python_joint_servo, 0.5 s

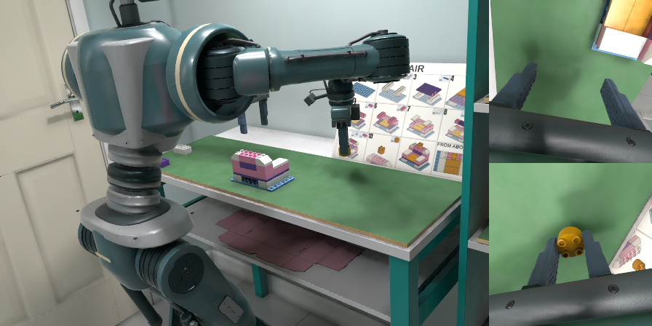R joints 87 43 -101 97 -94 78 -65, 476 -197 98, 0 -1 -100, 87 50 0, 30. L joints 98 29 -106 103 -86 76 -17, 435 88 140, 0 0 -100, -100 0 0, 80. Torso joints 410. Base. Camera -535 -880 531, 64 68 -35, 69 -71 -12
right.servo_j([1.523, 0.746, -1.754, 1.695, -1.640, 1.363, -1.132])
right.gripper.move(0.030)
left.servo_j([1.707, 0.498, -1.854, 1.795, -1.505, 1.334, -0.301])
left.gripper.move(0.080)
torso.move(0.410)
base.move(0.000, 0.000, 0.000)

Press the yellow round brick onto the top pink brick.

right.servo_j([1.586, 0.570, -1.717, 1.979, -1.615, 1.439, -0.388])
right.gripper.move(0.000)
left.servo_j([1.641, 0.593, -1.880, 1.599, -1.526, 1.302, -0.581])
